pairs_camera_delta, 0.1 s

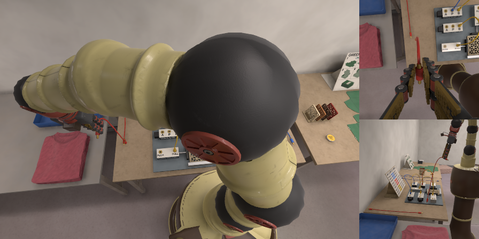R -309 29 643, -1 31 95, 100 -5 3, 15. Base. Camera 1108, 0 -51 -86

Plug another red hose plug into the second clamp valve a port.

position x=+2 y=+40 z=+22 rotation rx=+3.5 ry=-0.4 rz=+0.2 grip=-15 | base forward=+0 left=+0 turn_left=+0.0
